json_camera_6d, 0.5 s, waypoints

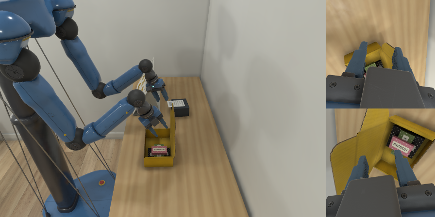R -14 101 1005, 42 64 64, -77 63 -12, 51. L -5 -58 1242, 39 75 54, 84 -5 -54, 49. Base. Camera 903, 0 -81 -58
{"right": {"position": [-0.014, 0.101, 1.005], "rotation": [0.479, 0.446, -0.756, -0.769, 0.628, -0.117], "gripper": 0.051}, "left": {"position": [-0.005, -0.058, 1.242], "rotation": [0.374, -0.663, 0.649, 0.840, -0.054, -0.540], "gripper": 0.049}, "base": [0.000, 0.000, 0.000]}

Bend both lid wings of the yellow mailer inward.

{"right": {"position": [0.030, 0.129, 0.967], "rotation": [0.016, 0.746, -0.665, -0.948, 0.222, 0.226], "gripper": 0.044}, "left": {"position": [0.035, -0.040, 1.205], "rotation": [-0.076, -0.435, 0.897, 0.959, -0.279, -0.054], "gripper": 0.044}, "base": [0.000, 0.000, 0.000]}
